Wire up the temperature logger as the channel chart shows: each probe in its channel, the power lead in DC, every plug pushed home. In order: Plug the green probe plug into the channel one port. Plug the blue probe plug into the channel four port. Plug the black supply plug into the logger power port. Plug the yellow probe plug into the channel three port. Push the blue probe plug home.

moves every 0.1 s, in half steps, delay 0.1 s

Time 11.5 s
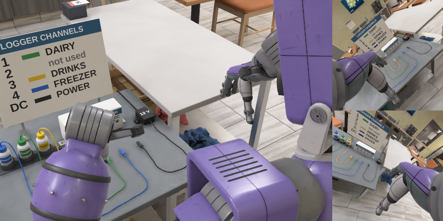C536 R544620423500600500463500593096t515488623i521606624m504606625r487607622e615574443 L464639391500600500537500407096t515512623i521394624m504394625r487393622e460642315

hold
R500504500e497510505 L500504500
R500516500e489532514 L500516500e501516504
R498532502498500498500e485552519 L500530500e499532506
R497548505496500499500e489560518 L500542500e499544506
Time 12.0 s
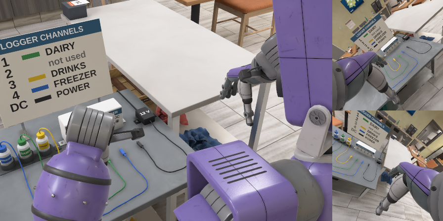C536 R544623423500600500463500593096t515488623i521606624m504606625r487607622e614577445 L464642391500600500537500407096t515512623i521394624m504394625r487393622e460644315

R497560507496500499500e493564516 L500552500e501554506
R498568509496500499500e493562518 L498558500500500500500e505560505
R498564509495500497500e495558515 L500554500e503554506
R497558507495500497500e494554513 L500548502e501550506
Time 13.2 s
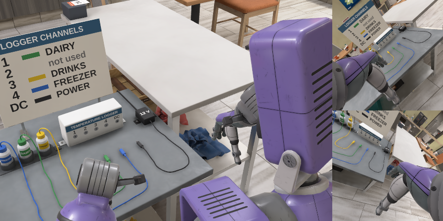C536 R542659428504599490464511592096t515488623i521606624m504606625r487607622e610614454 L464672391500600500537500407096t515512623i521394624m504394625r487393622e461677318

R498522502498500500500 L500516498e493522507
L500502498
hold
R500500500
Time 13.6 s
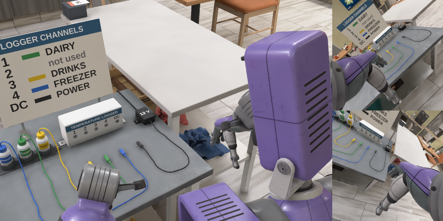C536 R542663428504599489464512592096t515488623i521606624m504606625r487607622e610620455 L464674390500600500537500407096t515512623i521394624m504394625r487393622e460682320

hold
hold
B501498500
B505494499
B510488497
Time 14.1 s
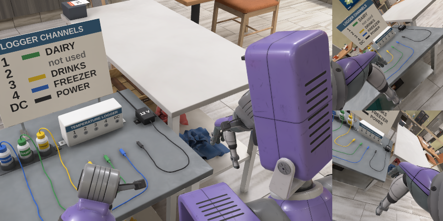C536 R542663428504599489464512592096t515488623i521606624m504606625r487607622e610620455 L464675391500600500537500407096t515512623i521394624m504394625r487393622e460682320

L503502504 B515483495
B519477494
B522472493
B525468493
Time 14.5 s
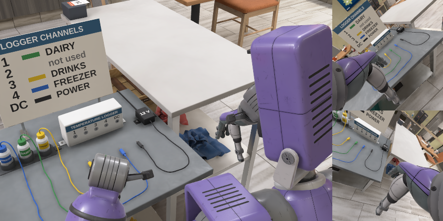C536 R547663436504599489465512593096t515488623i521606624m504606625r487607622e615620463 L469675399500600500536500407096t515512623i521394624m504394625r487393622e464682329

B528466492
B529464491
B530463491
B529463491
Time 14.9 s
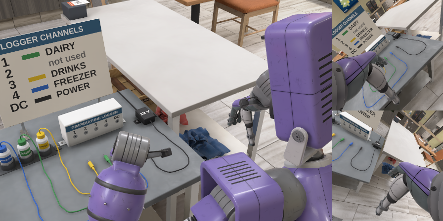C536 R559663453504599489467512594096t515488623i521606624m504606625r487607622e627620478 L479675418500600500533500406096t515512623i521394624m504394625r487393622e473682347

B529464491
B527467492
B525470493
B521474494
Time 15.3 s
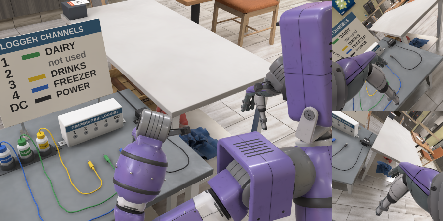C536 R572663471503599488469512594096t515488623i521606624m504606625r487607622e641620493 L491675438500600500531500405096t515512623i521394624m504394625r487393622e483682367

B518477494
B514483496
B509489497
B504495499
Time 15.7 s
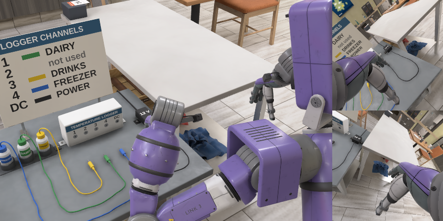C536 R580663482503599488471512595096t515488623i521606624m504606625r487607622e649620503 L499675450500600499529500404096t515512623i521394624m504394625r487393622e490682380

hold
hold
hold
hold
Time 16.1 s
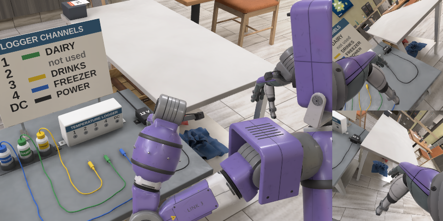C536 R581663483503599488471512595096t515488623i521606624m504606625r487607622e650620504 L500675451500600500529500404096t515512623i521394624m504394625r487393622e491682381

hold
Li499500500m500504500
Li498500500m500524497r500516501
Li496500500m501550480r500543492
Li495500500m502554456r502562465
